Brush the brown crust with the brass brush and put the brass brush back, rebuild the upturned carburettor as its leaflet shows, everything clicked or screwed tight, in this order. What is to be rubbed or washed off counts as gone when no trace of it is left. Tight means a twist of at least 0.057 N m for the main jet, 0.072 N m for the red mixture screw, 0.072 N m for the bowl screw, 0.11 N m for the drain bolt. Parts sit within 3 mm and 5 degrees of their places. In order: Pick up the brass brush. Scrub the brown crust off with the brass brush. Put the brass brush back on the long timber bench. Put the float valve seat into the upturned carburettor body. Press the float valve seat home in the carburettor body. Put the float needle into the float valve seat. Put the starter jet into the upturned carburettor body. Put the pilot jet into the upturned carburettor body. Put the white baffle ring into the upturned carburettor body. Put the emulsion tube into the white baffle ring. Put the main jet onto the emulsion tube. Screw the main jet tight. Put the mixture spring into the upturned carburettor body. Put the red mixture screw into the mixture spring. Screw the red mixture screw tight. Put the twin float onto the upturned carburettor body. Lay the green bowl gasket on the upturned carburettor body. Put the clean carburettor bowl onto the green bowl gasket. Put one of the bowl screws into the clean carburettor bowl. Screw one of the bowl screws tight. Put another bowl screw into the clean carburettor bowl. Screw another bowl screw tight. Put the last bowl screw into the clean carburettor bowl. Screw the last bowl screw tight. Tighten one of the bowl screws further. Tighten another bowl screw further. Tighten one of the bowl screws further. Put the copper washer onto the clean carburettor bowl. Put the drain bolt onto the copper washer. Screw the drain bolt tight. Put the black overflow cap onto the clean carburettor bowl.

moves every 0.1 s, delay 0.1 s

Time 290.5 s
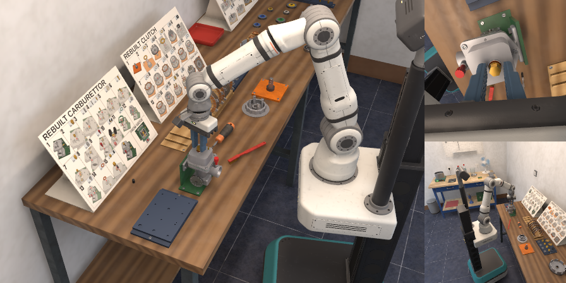C541 R488773560500600500415500553022e570671571

R500500500500445500500
R500500500500445500500
R500500500501445500500
R500500500501445500500
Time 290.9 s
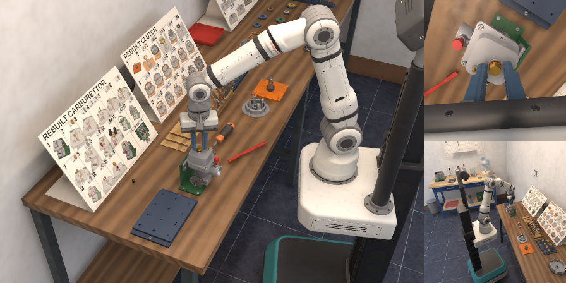C541 R488773560500600500403500476022e570671571

R500500500500445500500
R500500500500448500500
R500499500500467500500
R500500500500487500500
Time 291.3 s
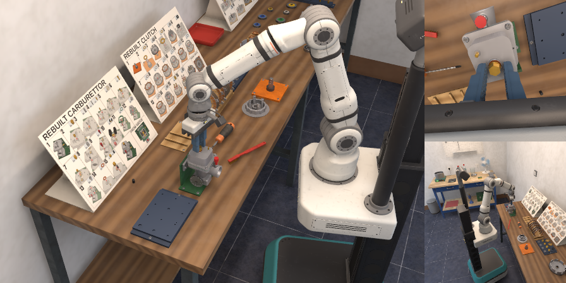C541 R488773560500600500446500416022e570671571

hold
R500500500500500500478
hold
hold
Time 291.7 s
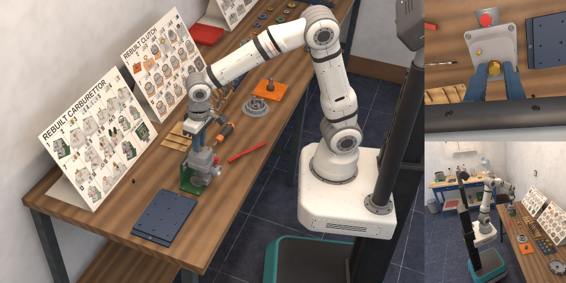C541 R488773560500600500450500413022e570672571

hold
hold
hold
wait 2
R500500499500523500500
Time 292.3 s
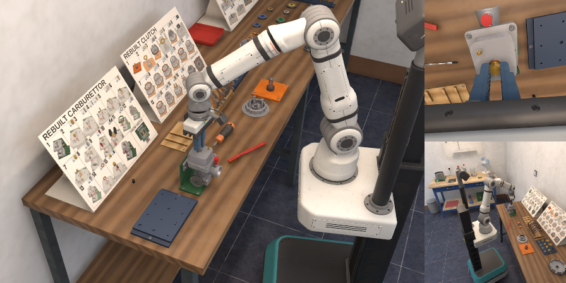C541 R488773560500600500450500414013e570672571

R500500499500545500500
R500500499500555500500
R500500499499556500500
R500500499499556500500
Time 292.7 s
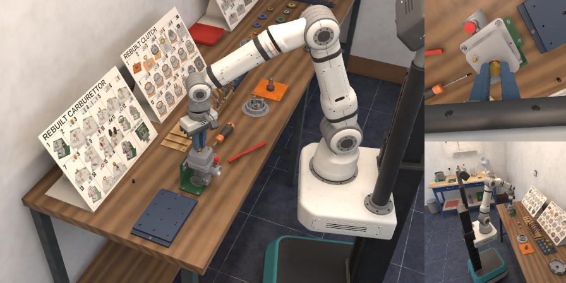C541 R488773560501600500414501449013e570672571

R500500499500556500500
R500500499500556500500
R500500499499556500500
R500500499499555500500
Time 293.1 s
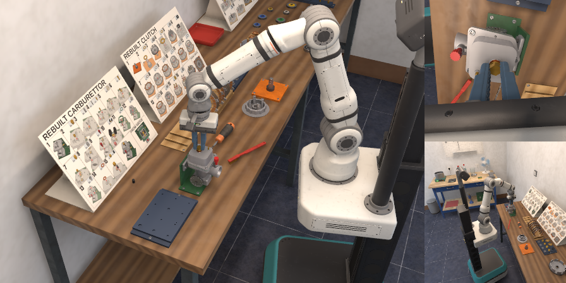C541 R488773560501600500404501527013e570672571

R500500499500555500500
R500500499500556500500
R500500499499556501500
R500500499499555501500
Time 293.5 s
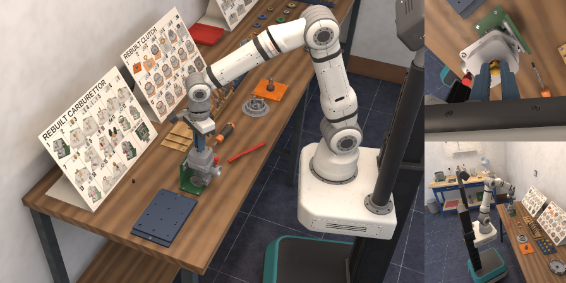C541 R488773560501600500453500588013e570672571

R500500499500555500500
R500500499500556500500
R500500500499556500500
R500500500499555501500
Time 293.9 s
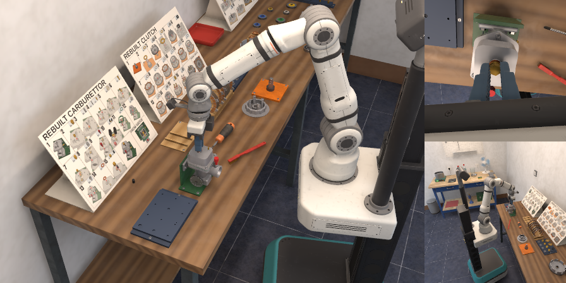C541 R488773560500600500531499595013e570672571

R500500500500555501500
R500500500500555500500
R500500500499555500500
R500500500499556501500
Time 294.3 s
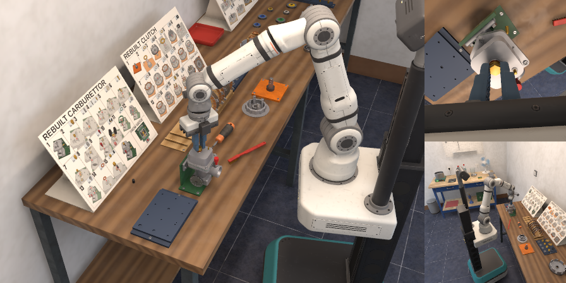C541 R488773560500600500590499544013e570672571

R500500500500556500500
R500500500500555500500
R500500500500555500500
R500500500500555501500
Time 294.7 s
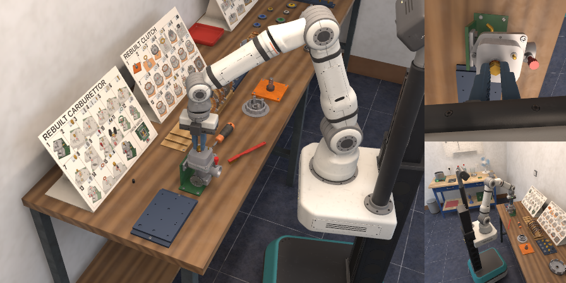C541 R488773560501600500594500465013e570672571

R500500500500552501500
R500500500500533500500
R500500500500513500510
R500500500500502500509
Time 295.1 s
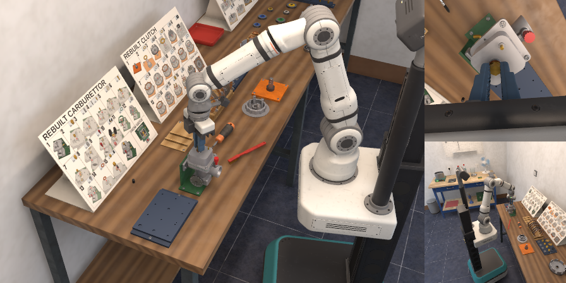C541 R488773560501600500551500414013e570672571

hold
hold
R500500500500496500500
R500500500500478500500
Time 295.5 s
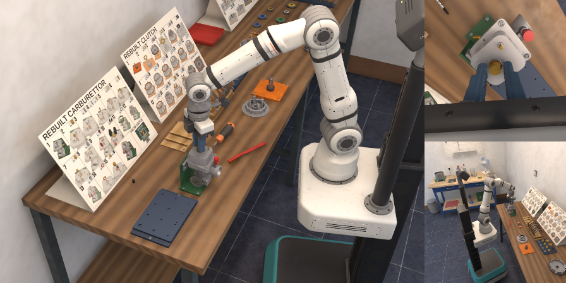C541 R488773560501600500549500413022e570672571

R500499500500457500500
R500499500500447500500
R500500500500445500500
R500500500500445500500
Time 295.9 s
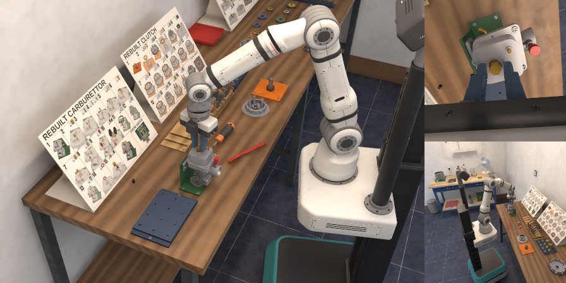C541 R488773560500600500586500448022e570672571

R500500500500445500500
R500500500500445500500
R500500500500444500500
R500500500500444500500
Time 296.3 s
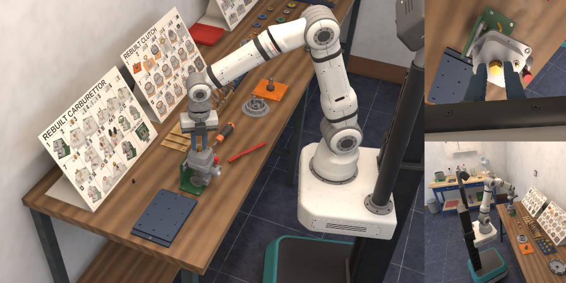C541 R488773560500600500597500526022e570671571

R500499500501445500500
R500499500501445500500
R500500499500445500500
R500500500500445500500
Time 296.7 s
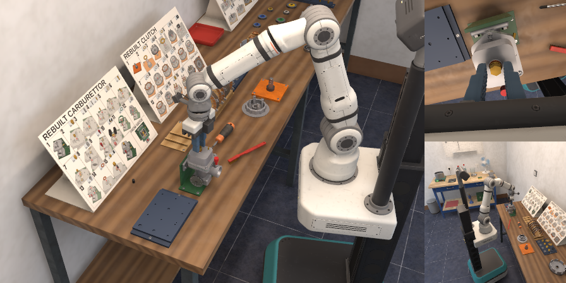C541 R488773560500600500548500588022e570671571

R501500500501445500500
R501500500501445500500
R500500500500444500500
R500500500500444499500
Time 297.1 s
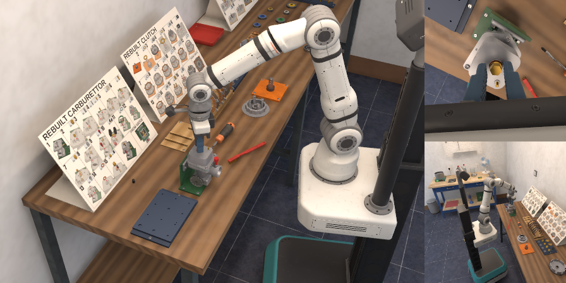C541 R488773560500600500470500596022e570671571

R500500500501445500500
R500500500501445500500
R500499500500445500500
R500499500500445500500
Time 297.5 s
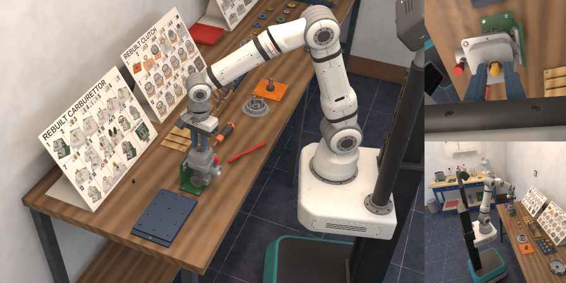C541 R488773560500600500410500545022e570672571

R500500500500445500500
R500500500501444500500
R500500500501445500500
R500500500500445500500
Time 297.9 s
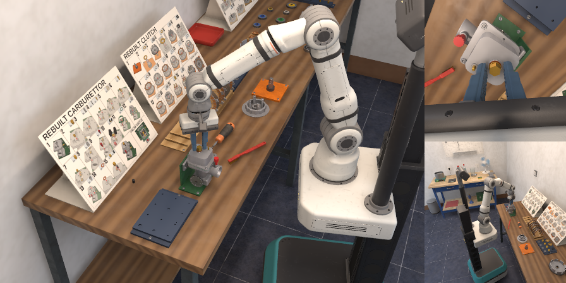C541 R488773560500600500406500466022e570672571

R501500500500448500500
R500500501500467500500
R500500500500487500500
hold
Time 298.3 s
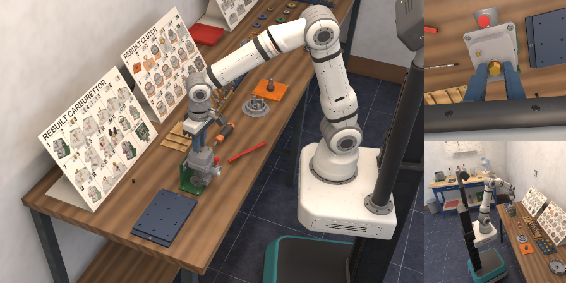C541 R488773560500600500448500415022e570672571

R500500500500500500478
R500499500500501500500
hold
hold
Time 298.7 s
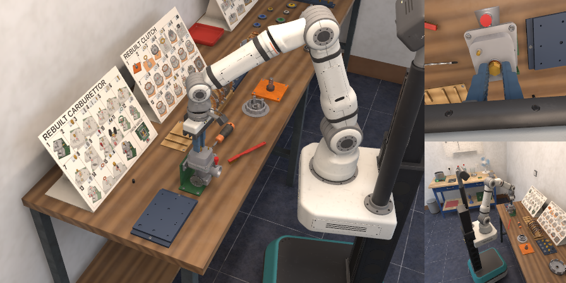C541 R488773560501600500450500414014e570672571

hold
hold
R500500499500522500500
R500500499500545500500
R500500499500555500500
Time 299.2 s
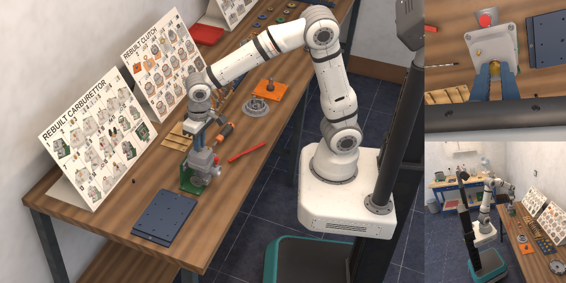C541 R488773560501600500440500420013e570672571

R500500499500556500500
R500500499500556501500
R500500499500556501500
R500500499499556500500
